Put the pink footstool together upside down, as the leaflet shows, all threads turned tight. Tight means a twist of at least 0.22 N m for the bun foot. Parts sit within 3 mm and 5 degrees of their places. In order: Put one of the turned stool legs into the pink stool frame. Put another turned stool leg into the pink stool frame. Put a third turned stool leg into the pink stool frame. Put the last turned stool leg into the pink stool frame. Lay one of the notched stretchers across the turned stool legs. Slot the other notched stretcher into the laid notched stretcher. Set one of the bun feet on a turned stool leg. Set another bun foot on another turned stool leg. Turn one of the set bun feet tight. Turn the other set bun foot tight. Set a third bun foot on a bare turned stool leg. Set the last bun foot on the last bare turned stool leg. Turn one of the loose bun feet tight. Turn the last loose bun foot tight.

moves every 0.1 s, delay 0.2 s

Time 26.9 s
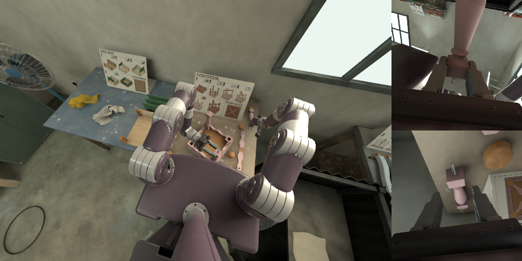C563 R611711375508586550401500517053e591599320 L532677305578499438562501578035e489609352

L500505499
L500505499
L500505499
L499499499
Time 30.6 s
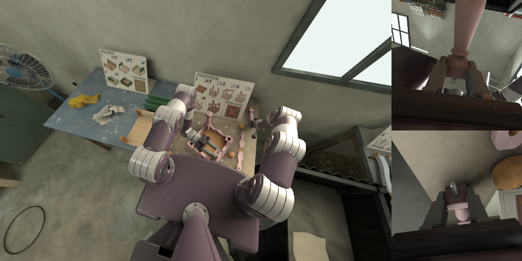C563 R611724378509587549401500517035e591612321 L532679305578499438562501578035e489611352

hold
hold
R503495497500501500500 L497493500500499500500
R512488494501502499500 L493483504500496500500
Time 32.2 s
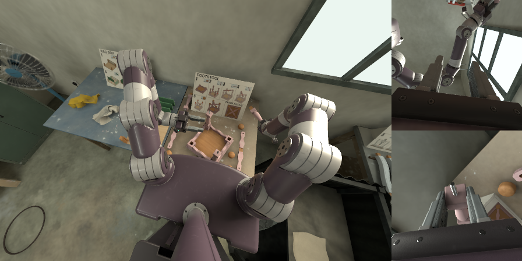C563 R614686358538574555434564460035e582577307 L509639336599509490511487599046e450566343

R477477483487482477500 L476511551527490516500
R475478484486482478500 L478519550527493518500
R473479485486482478500 L480525548527496520500
R472481487486481478500 L482530546527498521500
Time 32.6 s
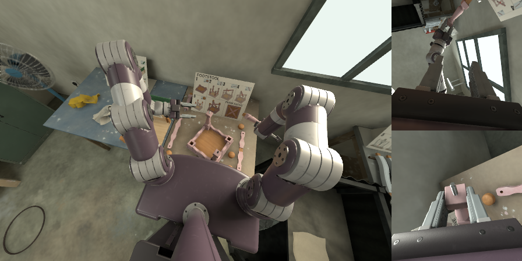C563 R604676351548571552471569433035e571568306 L499644357595529512504452588046e446559338

R472483488486480479500 L484534544526500522500
R471484489487480479500 L485537542525502524500
R469487490487480479500 L486538540524503525500
R467489491488479479500 L488540538523504525500
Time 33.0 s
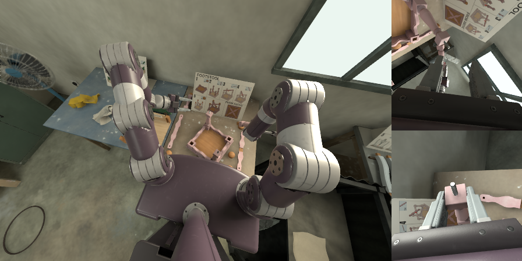C563 R592669345554565553513555418035e559563305 L492658376583549526523427564046e448563341

R466492493488479480500 L488542536522506526500
R465495496489479480500 L489542536521508527500
R464499498490478480500 L490542535520509528500
R463504500490478480500 L491544533519510529500
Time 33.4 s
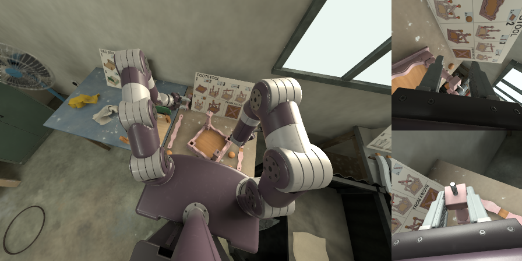C563 R578666343557559558551530420035e545563306 L487676392565566537556425535046e452572347

R465507502492481482500 L491544531518512530500
R470509504494485486500 L491544530516514532500
R480508503497490491500e486510501 L492543528514515534500e523533513
Re492507502 L494541524511517535500
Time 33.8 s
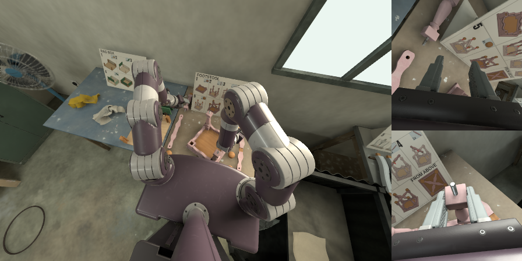C563 R563669344554552566576504435035e530570307 L483695406542578546587450505046e459586352

R499500499500499499500 L496534518507517532500
L497524511504515526500
L499512506502510518500
L500505501500505509500
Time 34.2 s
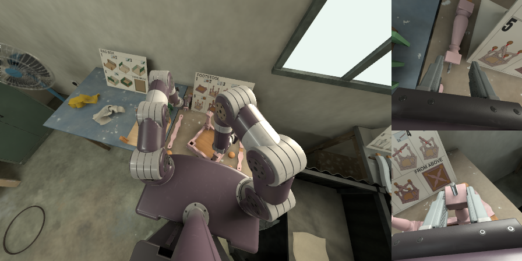C563 R561670344553551568578500438035e527572307 L480710414518586548597492478046e468598355

hold
hold
hold
hold
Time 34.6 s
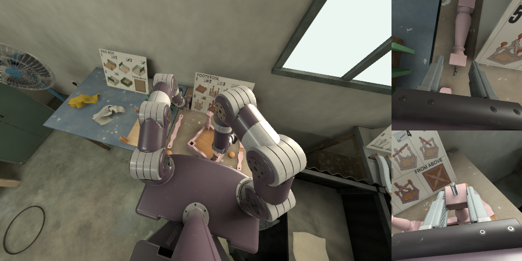C563 R561670344553550568578500438035e528572307 L480712415513587548596500474046e470600355

hold
R502500498 L502498498
hold
R502499499
hold
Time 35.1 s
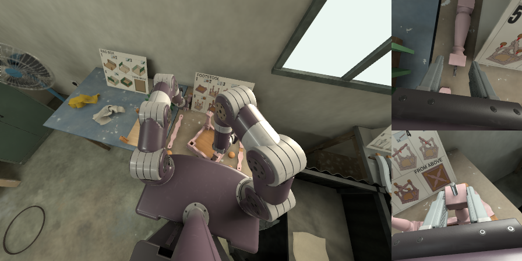C563 R561670344553550568578501438035e528572307 L481712415513587548596500474046e470600355

hold
hold
R500502499
R500504499500500501500
R500505499
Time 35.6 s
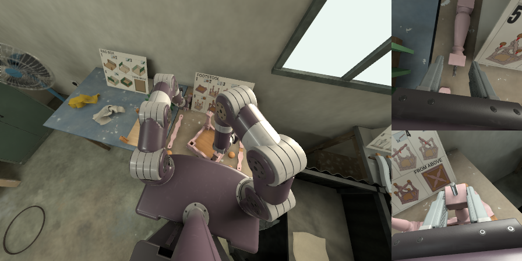C563 R561670344554550568578501438035e528572308 L480712415513587548596500474046e470600355

R500505498
R500505498
R501504499
R501504499
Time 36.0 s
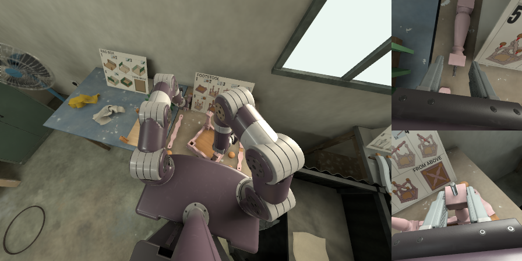C563 R561673344553551568578501438035e527575308 L480712415513587548596500474046e470600355

R500505499
R500505499
R500505499
R500504499
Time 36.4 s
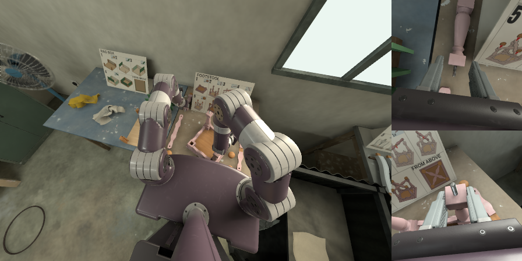C563 R561675344553551568578501438035e527577309 L480712415513587548596500474046e470600355

R500504499
R501505498
R501505498
R500505499
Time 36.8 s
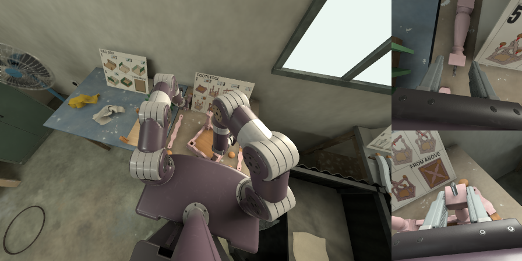C563 R561678344553551568578501438035e527580310 L480712415513587548596500474046e470600355

R500505499
R500505499
R501505498
R501499499
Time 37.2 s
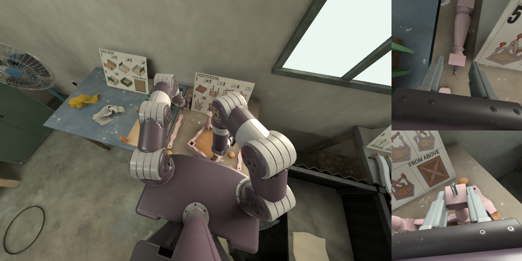C563 R561680344553551568578501438035e526582311 L481711415513587548596500474046e470600355

hold
hold
hold
hold
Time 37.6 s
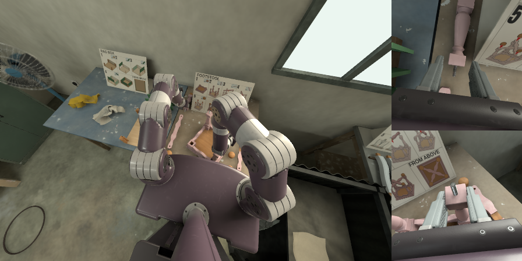C563 R561680344553551568578501438035e526581311 L480712415513587548596500474046e470600354

hold
L502510501
L504522503
L504525504
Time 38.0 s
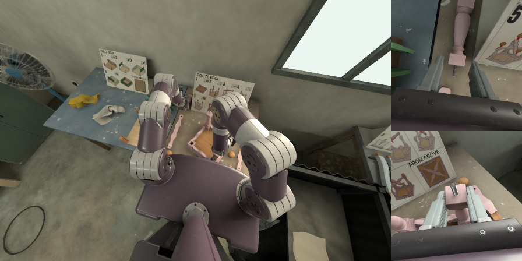C563 R561680345553551568578501438035e527582311 L481713415513587548596500474046e470601355

L503521505
L501516504501499500500
L501511502
L501505500
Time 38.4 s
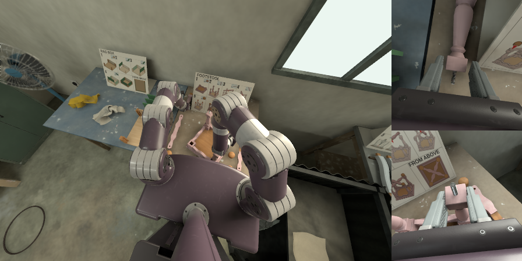C563 R561680344553551568578501438035e526582311 L482723417513587548597500474046e471612355

hold
hold
L500498499500500500460
L500498499500500500460
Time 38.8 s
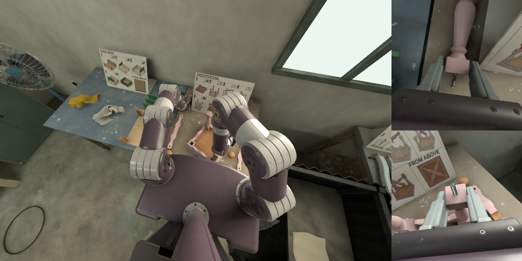C563 R561680344553551568578501438035e526582311 L482725418513587548597500474046e471614355

L500499499500500500461
hold
hold
L501499498
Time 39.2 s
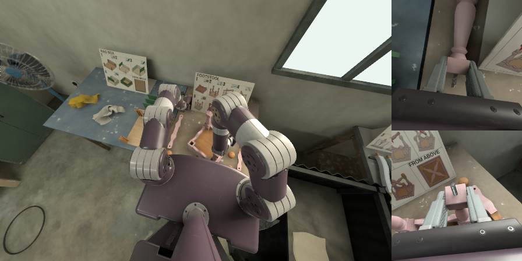C563 R561680344553551568578501438035e526582311 L482725418513587548597500474035e471614355

L501499498500500500500
hold
hold
R500500498500500500525
hold
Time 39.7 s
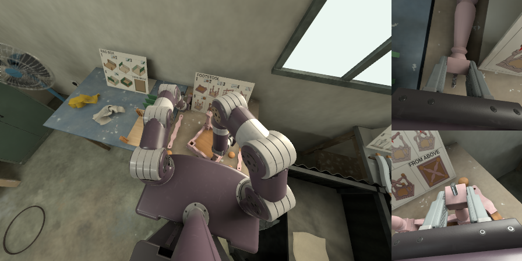C563 R561680344553551568578501438035e526582311 L482725418513587548597500474035e471614355

hold
R501499499
hold
hold
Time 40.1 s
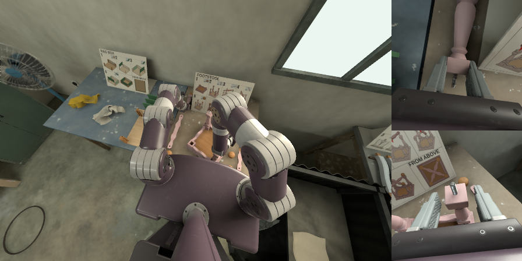C563 R561680344553551568578501438060e526582311 L482725418513587548597500474035e471614355

Re498500509
R499493498 L501493498
R497482496500498500500 L501480498
R496469492501498502500 L501465498501499498500
R497458489502500507500 L502455495501498495500
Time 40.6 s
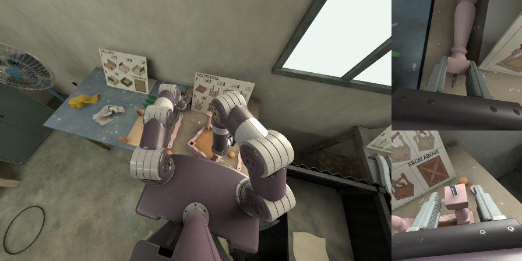C563 R561678344553551568578501438060e526578310 L482723417513587548597500474035e471610355

R499452487502504514500 L503450491501496492500
R503452485503509522500e530435463 L504449489500494489500e497472496
R509460484504516528500 L505450486499493487500
R516475485505523533500 L505450481497492484500
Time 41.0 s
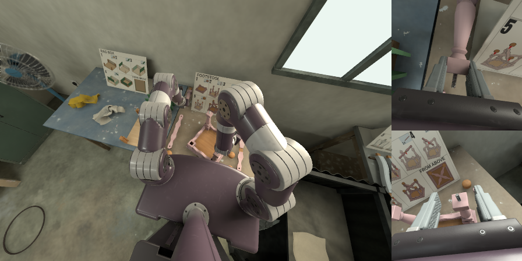C563 R559660340546557568576514437060e534555298 L483704416518585550597492479035e469592353

R521491487505528534500 L506453477495492482500
R524504489504531533500 L507457472493492480500
R525513491503533532500 L508460468490491478500
R526520492503535531500 L508463463486491476500
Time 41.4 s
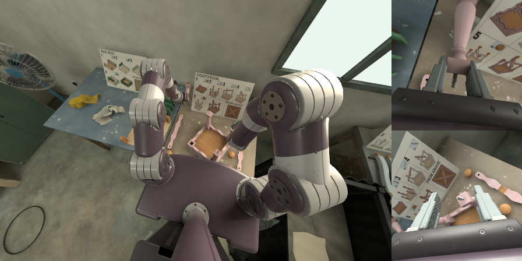C563 R566652334537572558536547419060e548542286 L485685408532582549595468491035e464573348

R527525492502536529500 L508468459483491477500
R526529493501537528500 L509474457480492478500
R526532494501538527500 L509480456479493480500
R526534495499538526500 L508485455477494481500
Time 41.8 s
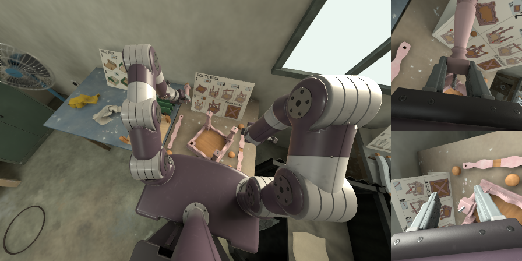C563 R578662331528585544469552420060e560546288 L488670392551577538579441514035e458561341

R526536495496537523500 L508489454475495483500
R527538495492537520500 L508492454474496486500
R523533496491532516500 L506494461477497489500
R515522497493521510500 L504497473484499493500
